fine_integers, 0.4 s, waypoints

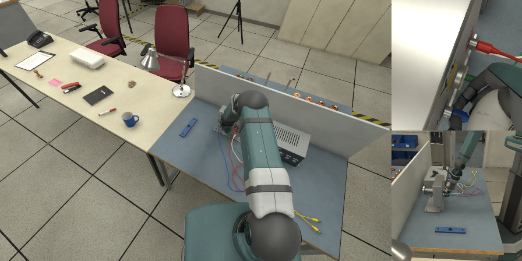R 715 2 116, 74 36 -57, -36 -49 -79, 0, tips 16 35 106, 19 55 108, 7 45 63. Base. Camera 12 173 1009, 59 -1 -81, -1 -100 0
71540,157,11621,-20902,9218,-7747,0,1554,3490,10605,1866,5484,10816,662,4494,6320,0,0,0

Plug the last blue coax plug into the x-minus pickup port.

71869,152,11830,-20860,9177,-7825,46,2042,5797,8901,2465,2890,8718,659,4385,6432,74,-1,-4
